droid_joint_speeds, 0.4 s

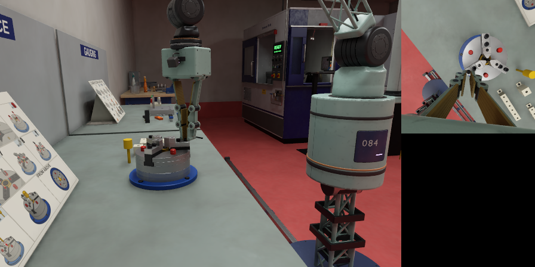R joints 77 38 115 0 27 -34, 187 -673 133, 0 0 -100, -67 -74 0, 12. Torso joints 219. Camera 978 -755 307, -96 15 -22, 15 99 -1

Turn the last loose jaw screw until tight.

[-0.01, 0.00, 0.01, 0.00, 0.00, 0.71, 1.00, 0.000]
